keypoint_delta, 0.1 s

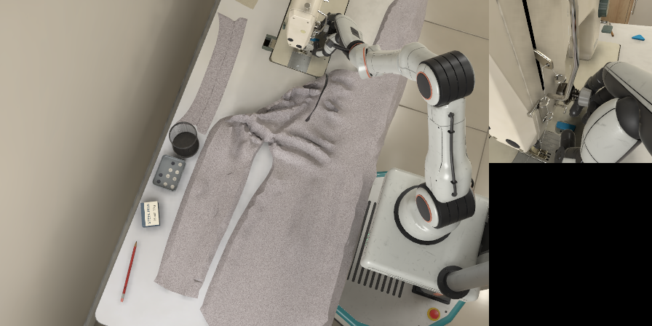R 235 1706 915, -55 82 16, 27 -1 96, 12, tips 24 43 155, 25 90 156, 9 62 105, -14 57 94, -31 56 84. Camera 1716, 0 96 28, 100 0 0

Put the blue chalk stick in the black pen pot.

R496506501500500500501500500t501500500i500500500m500500500r500500501l501499500
